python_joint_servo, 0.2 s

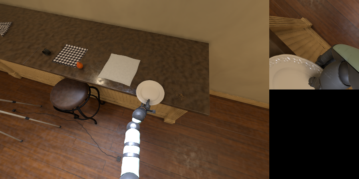R joints -5 14 69 20 -42 168, 610 -48 173, 97 -14 -22, -24 -16 -96, 0, tips 15 47 122, 22 62 125, 5 61 125, -12 56 121, -31 59 110. Torso joints 552. Base. Head 9 62. Camera 264 10 979, 47 7 -88, 15 -99 0
arm.servo_j([-0.090, 0.241, 1.207, 0.356, -0.733, 2.927])
arm.gripper.move(0.000)
arm.move_thumb(0.015, 0.047, 0.122)
arm.move_index(0.022, 0.062, 0.125)
arm.move_middle(0.005, 0.061, 0.125)
arm.move_ring(-0.012, 0.056, 0.121)
arm.move_little(-0.031, 0.059, 0.110)
torso.move(0.552)
base.move(0.000, 0.000, 0.000)
head.move(0.152, 1.080)

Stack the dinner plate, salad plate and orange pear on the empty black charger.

arm.servo_j([-0.071, 0.223, 1.280, 0.316, -0.774, 2.929])
arm.move_thumb(0.022, 0.081, 0.100)
arm.move_index(0.020, 0.041, 0.116)
arm.move_middle(0.005, 0.049, 0.120)
arm.move_ring(-0.012, 0.053, 0.119)
arm.move_little(-0.031, 0.060, 0.110)
head.move(0.154, 1.079)
